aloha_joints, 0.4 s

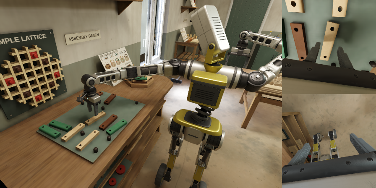R joints 129 39 -99 104 -57 97 -115, 378 -142 295, 0 0 -100, 0 -100 0, 110. L joints 109 119 57 47 108 95 8, -375 577 76, 0 0 -100, 16 99 0, 48. Torso joints 402. Base. Camera -909 -13 632, 78 39 -49, 46 -88 3
[1.900, 2.085, 0.997, 0.815, 1.884, 1.663, 0.146, 0.44, 2.245, 0.674, -1.735, 1.817, -1.000, 1.701, -2.004, 1.00, 0.402, 0.000, 0.000, 0.000]

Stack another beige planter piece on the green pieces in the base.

[1.973, 2.100, 1.008, 0.788, 1.861, 1.575, 0.154, 0.44, 2.245, 0.674, -1.735, 1.817, -1.000, 1.701, -2.004, 1.00, 0.402, 0.000, 0.000, 0.000]
